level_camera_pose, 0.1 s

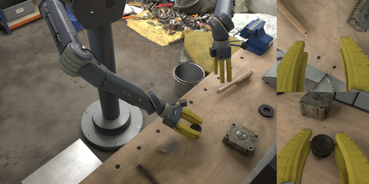R 254 893 571, 87 40 -29, -32 1 -95, 47. L 378 784 781, 19 93 -32, 2 -33 -94, 71. Camera 1824, 0 75 66, 100 0 0
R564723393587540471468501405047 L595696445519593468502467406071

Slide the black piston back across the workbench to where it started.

R562723383584540463459501409044 L595696445519593468502467406070
